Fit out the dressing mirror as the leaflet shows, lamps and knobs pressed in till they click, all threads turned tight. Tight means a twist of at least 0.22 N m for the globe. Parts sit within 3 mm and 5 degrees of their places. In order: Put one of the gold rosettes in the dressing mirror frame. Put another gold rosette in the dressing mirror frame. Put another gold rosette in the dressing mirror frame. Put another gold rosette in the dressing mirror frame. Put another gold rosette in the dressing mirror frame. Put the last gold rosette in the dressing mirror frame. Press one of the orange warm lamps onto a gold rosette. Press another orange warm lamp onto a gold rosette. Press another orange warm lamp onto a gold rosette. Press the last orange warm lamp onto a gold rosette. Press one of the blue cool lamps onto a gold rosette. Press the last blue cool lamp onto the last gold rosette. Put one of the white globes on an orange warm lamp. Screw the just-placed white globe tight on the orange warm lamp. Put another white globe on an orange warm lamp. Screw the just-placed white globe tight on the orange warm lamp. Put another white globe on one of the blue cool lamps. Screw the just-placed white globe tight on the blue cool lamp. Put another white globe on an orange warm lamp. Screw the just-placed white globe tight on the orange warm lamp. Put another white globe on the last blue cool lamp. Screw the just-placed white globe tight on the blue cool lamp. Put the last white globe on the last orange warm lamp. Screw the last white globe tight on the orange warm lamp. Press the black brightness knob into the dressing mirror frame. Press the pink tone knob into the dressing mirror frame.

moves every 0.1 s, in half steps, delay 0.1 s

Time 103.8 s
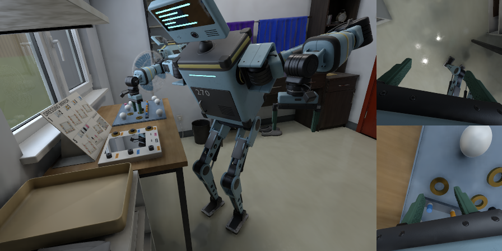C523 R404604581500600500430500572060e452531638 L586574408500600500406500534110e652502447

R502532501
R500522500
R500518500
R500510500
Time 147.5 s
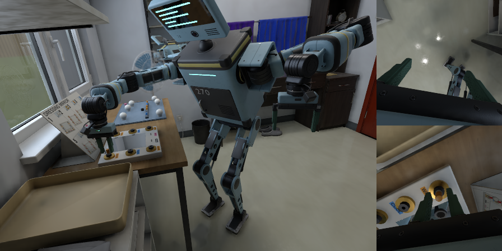C523 R401597443500600500400500502030e418537518 L586574408500600500406500534110e652501446

R500466507
R501462527
R502468553
R505478581
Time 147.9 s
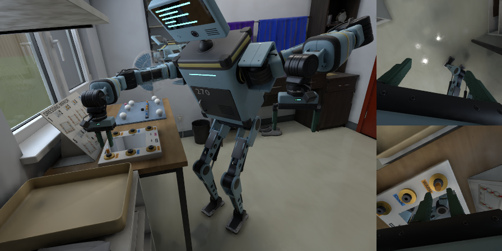C523 R401591447500600500400500502030e415534521 L586574408500600500406500534110e652501446

R507484599
R507488609
R509492611
R509496611500502500500
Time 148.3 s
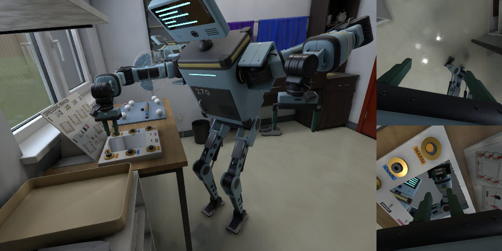C523 R402588468500600500400500502030e407532542 L586574408500600500406500534110e652501446

R508498608
R507500609
R507500609e508494605
R509500611e515492605
